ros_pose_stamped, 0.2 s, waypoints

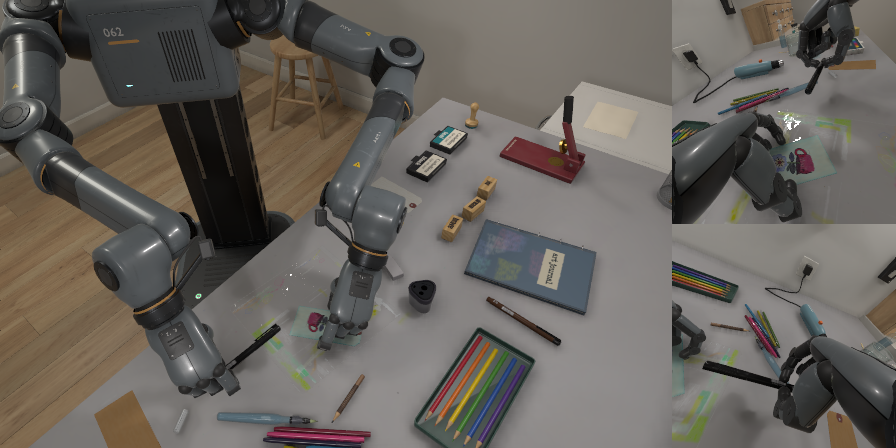R 720 126 61, -11 15 -98, 93 37 -5, 0, tips 18 34 108, 25 54 109, 6 45 63, -14 43 57. L 620 288 3, -11 -34 -93, -98 17 6, 33, tips 17 -13 111, 27 -80 111, 6 -44 65, -13 -42 58. Camera 1053 288 696, -70 4 -72, 10 99 -5
right_pose: {position: {x: 0.7204, y: 0.1258, z: 0.0611}, orientation: {x: -0.562, y: -0.822, z: -0.029, w: 0.088}}
right_gripper: {position: 0.0000}
right_thumb: {thumb_x: 0.0176, thumb_y: 0.0339, thumb_z: 0.1077}
right_index: {index_x: 0.0246, index_y: 0.0542, index_z: 0.1086}
right_middle: {middle_x: 0.0056, middle_y: 0.0449, middle_z: 0.0629}
right_ring: {ring_x: -0.0136, ring_y: 0.0431, ring_z: 0.0565}
left_pose: {position: {x: 0.6196, y: 0.2876, z: 0.0032}, orientation: {x: 0.636, y: -0.750, z: 0.094, w: 0.155}}
left_gripper: {position: 0.0329}
left_thumb: {thumb_x: 0.0168, thumb_y: -0.0128, thumb_z: 0.1108}
left_index: {index_x: 0.0270, index_y: -0.0803, index_z: 0.1114}
left_middle: {middle_x: 0.0056, middle_y: -0.0441, middle_z: 0.0651}
left_ring: {ring_x: -0.0134, ring_y: -0.0417, ring_z: 0.0576}

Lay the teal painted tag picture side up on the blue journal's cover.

right_pose: {position: {x: 0.7202, y: 0.1257, z: 0.0618}, orientation: {x: -0.562, y: -0.822, z: -0.029, w: 0.088}}
right_thumb: {thumb_x: 0.0192, thumb_y: 0.0378, thumb_z: 0.1063}
right_index: {index_x: 0.0246, index_y: 0.0492, index_z: 0.1055}
right_middle: {middle_x: 0.0056, middle_y: 0.0444, middle_z: 0.0633}
right_ring: {ring_x: -0.0136, ring_y: 0.0431, ring_z: 0.0566}
left_pose: {position: {x: 0.6189, y: 0.2895, z: 0.0184}, orientation: {x: 0.635, y: -0.750, z: 0.094, w: 0.155}}
left_gripper: {position: 0.0183}
left_thumb: {thumb_x: 0.0171, thumb_y: -0.0170, thumb_z: 0.1098}
left_index: {index_x: 0.0262, index_y: -0.0748, index_z: 0.1105}
left_middle: {middle_x: 0.0056, middle_y: -0.0451, middle_z: 0.0634}
left_ring: {ring_x: -0.0133, ring_y: -0.0418, ring_z: 0.0574}
